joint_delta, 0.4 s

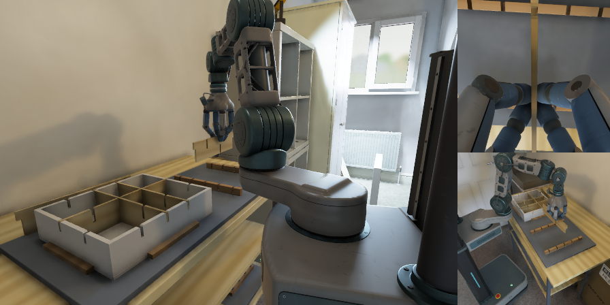R joints 32 25 10 100 1 70 1, 394 -395 1030, 0 -1 -100, 52 -85 0, 6, tips 0 -12 156, 13 0 156, 0 13 157, -12 0 157. Torso joints 592. Base. Camera 128 502 1189, 24 -94 -23, -97 -25 -1

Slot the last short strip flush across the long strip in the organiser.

R426472407604487492450494t500522485i466500474m500464473r536500472
